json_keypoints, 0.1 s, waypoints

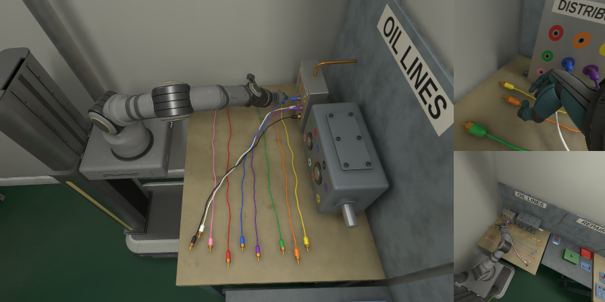R 580 205 36, 1 54 -84, 100 -2 0, 11, tips 14 23 91, 14 56 91, 5 37 62. Base. Camera 431 -516 810, -5 54 -84, 100 -1 -7
{"arm": {"points": [578.3, 140.1, 137.0, 564.0, 205.2, 36.0, 595.4, 204.8, 36.2], "thumb": [14.3, 22.5, 90.6], "index": [14.3, 56.3, 91.4], "middle": [5.5, 36.8, 62.0]}, "base": [0.0, 0.0, 0.000]}

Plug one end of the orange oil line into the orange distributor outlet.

{"arm": {"points": [577.1, 154.0, 127.8, 565.7, 219.2, 26.8, 591.3, 218.8, 26.9], "thumb": [14.8, 28.2, 88.6], "index": [15.4, 51.0, 89.4], "middle": [5.5, 36.6, 61.5]}, "base": [0.0, -0.2, 0.000]}
